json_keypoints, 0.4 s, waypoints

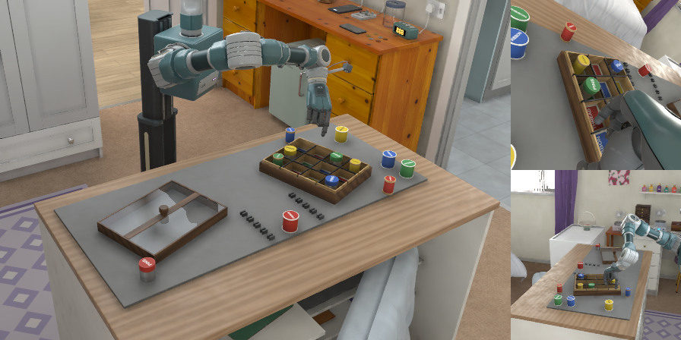R 548 0 1040, -1 1 -100, 54 -84 -1, 36, tips 15 12 124, 15 82 125, 6 43 74, -10 40 66, -21 39 60. Base. Camera 1087 -1646 1913, -36 78 -52, 90 44 4
{"arm": {"points": [549.0, -0.8, 1159.6, 533.0, 23.5, 1039.9, 562.9, -23.7, 1039.4], "thumb": [14.8, 11.7, 124.4], "index": [15.4, 81.7, 125.3], "middle": [5.8, 43.5, 74.0], "ring": [-9.5, 39.9, 65.9], "little": [-20.9, 38.6, 59.9]}, "base": [0.0, 0.0, 0.000]}

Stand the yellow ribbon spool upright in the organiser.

{"arm": {"points": [586.6, 102.4, 1151.1, 572.4, 124.9, 1030.8, 602.7, 78.0, 1031.4], "thumb": [14.9, 12.7, 124.4], "index": [14.9, 80.8, 125.3], "middle": [5.8, 43.5, 74.2], "ring": [-9.6, 40.3, 65.1], "little": [-20.6, 38.6, 60.1]}, "base": [0.1, 0.0, 0.000]}
